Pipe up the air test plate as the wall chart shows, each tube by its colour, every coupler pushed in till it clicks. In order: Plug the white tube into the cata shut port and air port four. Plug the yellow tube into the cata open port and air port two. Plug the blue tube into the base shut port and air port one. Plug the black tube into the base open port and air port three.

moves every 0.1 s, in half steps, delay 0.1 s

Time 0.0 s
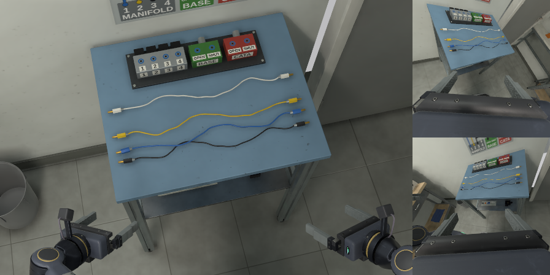C566 R571805335446561558584531545110e586765224 L448820337545565562589465471110e473751251

hold
B504498504
B515494514
B529489527
B542485539
B550483546
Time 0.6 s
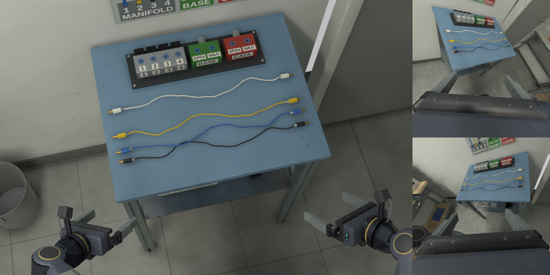C566 R570805345443561555581531550110e591765233 L447820340541564564591465476110e476751256

B553482549
B552482549
B544484542
B534487532
B521492520
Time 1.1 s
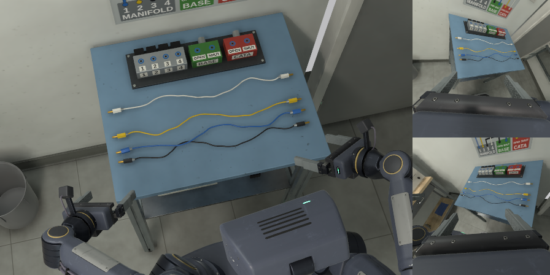C566 R565805379434561544571531563110e604765272 L444821354530565570593465492110e487751274

hold
hold
hold
hold
hold
